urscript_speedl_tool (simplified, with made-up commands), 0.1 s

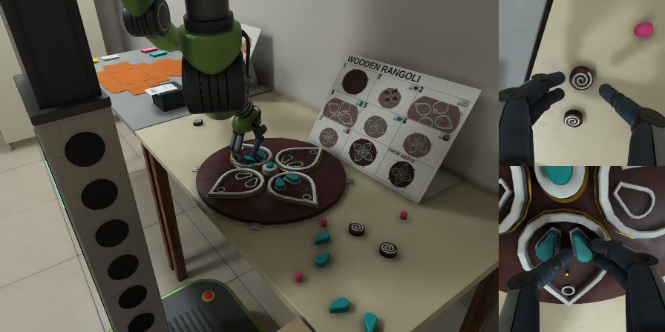R -31 561 950, -2 100 0, -77 -2 -64, 23, tips 0 -21 146, 12 19 147, -12 21 147. L -161 552 1324, 0 100 0, 82 0 -57, 42, tips 0 30 145, 12 -29 147, -12 -29 147. Base. Camera 598, -2 53 85, 100 5 0

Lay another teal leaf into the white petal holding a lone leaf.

right: speedl(in_tool([0.097, 0.024, -0.101, 0.00, 0.00, 0.44]), a=5)
right: rq_move(203)
right: set_thumb([0.000, 0.000, 0.000])
right: set_index([0.000, 0.000, 0.000])
right: set_middle([0.000, 0.000, 0.000])
left: speedl(in_tool([0.000, 0.000, 0.000, 0.00, 0.00, 0.00]), a=5)
left: rq_move(170)
left: set_thumb([0.000, 0.000, 0.000])
left: set_index([0.000, 0.000, 0.000])
left: set_middle([0.000, 0.000, 0.000])
set_base([0.000, 0.000, 0.00])
